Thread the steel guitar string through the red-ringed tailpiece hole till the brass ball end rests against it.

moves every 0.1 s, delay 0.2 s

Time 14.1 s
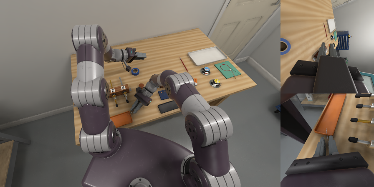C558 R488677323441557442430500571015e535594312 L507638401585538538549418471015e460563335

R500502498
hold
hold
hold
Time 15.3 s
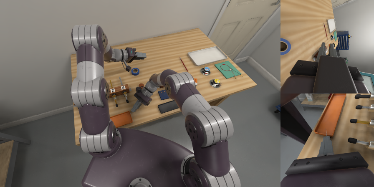C558 R488675323441557442430500571000e535591311 L507638401585538538549418471015e460563334

R501491499
hold
hold
hold
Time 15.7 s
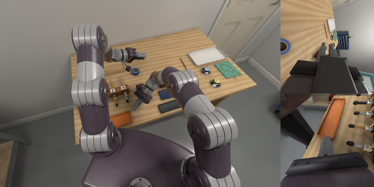C558 R488670323441557442430500571000e535588310 L507638401585538538549418471015e460563335

R500494499
R501488499
R503479499
R506472500500501500500
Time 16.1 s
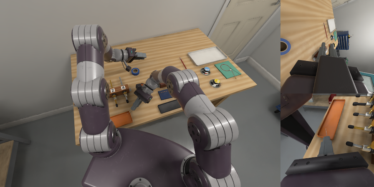C558 R488668323441557442430500571000e536586309 L507638401585538538549418471015e460563334

R510475503500507500500
R513481506501514500500
R516486507501518499500
R519488508500518499500
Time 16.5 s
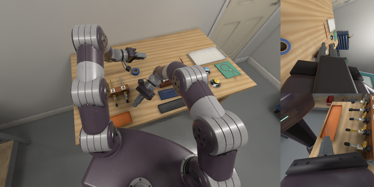C558 R492658325436558449438500578000e540577306 L507638401585538538549418471015e460563335

R520490509500518499500
R520493509501518499500
R520496509501518499500
R521498509500518499500
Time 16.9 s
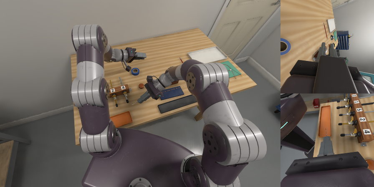C558 R500654329425559469462500592000e548570300 L507638401585538538549418471015e460563335

R521499510500518499500
R520500510500518498500
R520500510500518498500
R521499510500518499500 L500499499
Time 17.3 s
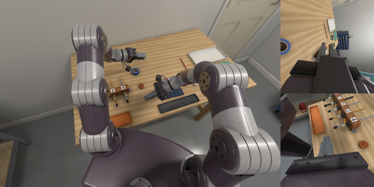C558 R508654334421560490488500599000e554566296 L507638401585538538549418471015e460563335

R521499510501518499500
R520499510500518498500
R520500510500519498500
R520500511500519499500 L501499498
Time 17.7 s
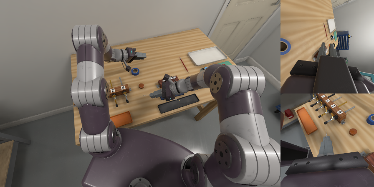C558 R517654338422561511515500599000e558563291 L507638401585538538549418471015e460563335

R520500511500518499500 L505501497
R521500511500518499500 L510504496
R521500511500518499500 L518508494
R521500512500519499500 L525512491
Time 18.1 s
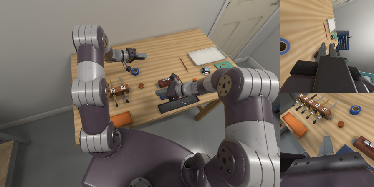C558 R527655344430563534544500590000e561561287 L510639400585538538549418471015e461563335

R520501511499519499500 L528514490
R520501512499518499500 L530515489
R520502512499518498500 L530515489
R520503512500519498500 L530515489
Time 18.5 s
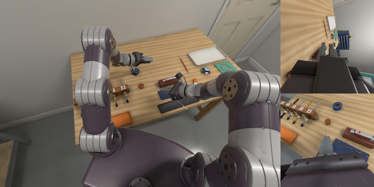C558 R535655350442564550566501575000e561560283 L522646396585538538550418471015e468566336

R520504512500519499500 L530515489
R520504512500518499500 L530514489
R520505512499519499500 L530515489
R518507512499518499500 L530515489
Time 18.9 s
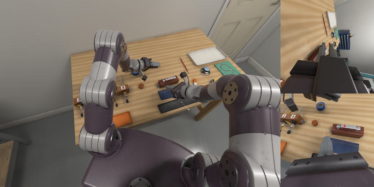C558 R544658355459566563584500555000e561561281 L534652392585538538550418471015e477570337

R516513512500516499500 L529514490
R514518511500514499500 L527513491
R510516507500510499500 L520510492
R506512504500506500500 L512505494
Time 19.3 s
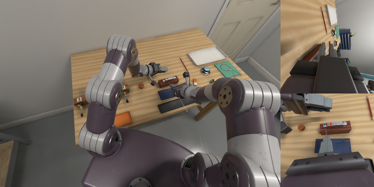C558 R550663360473566570593500537000e559566282 L545658389584538538550418471015e486575337

R502505502500503500500 L505501497
hold
R499499499 L500499499
hold
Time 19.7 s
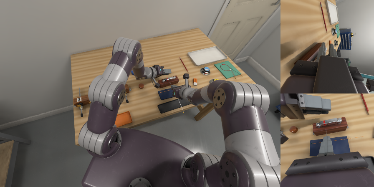C558 R552666361477567571595500531000e559569283 L548660388584538538550418471015e488576337

hold
hold
hold
hold
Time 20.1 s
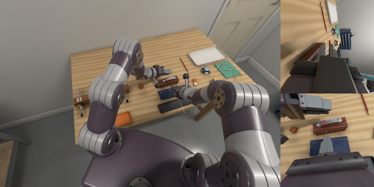C558 R551666361477567571595500531000e559569283 L549660388584538538550418471015e488576337

R499499500 L499499500
hold
hold
R499499499 L499499499
